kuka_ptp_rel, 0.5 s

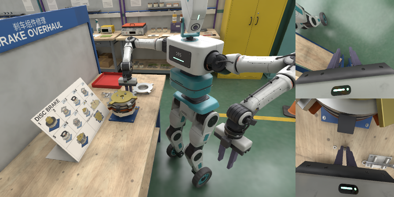R joints 92 59 -108 117 -97 75 10, 391 -262 18, 0 -1 -100, 76 -65 0, 12. L joints 25 109 -46 112 100 -67 8, 299 521 68, -1 1 -100, 0 100 1, 36. Torso joints 396. Base. Camera 792 773 707, -40 -74 -54, -86 50 -6

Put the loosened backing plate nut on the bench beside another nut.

R: PTP_REL {A1 -0.43, A2 -0.25, A3 -0.13, A4 -0.38, A5 -0.17, A6 -0.25, A7 0.17}
R: GRIP(24.3)
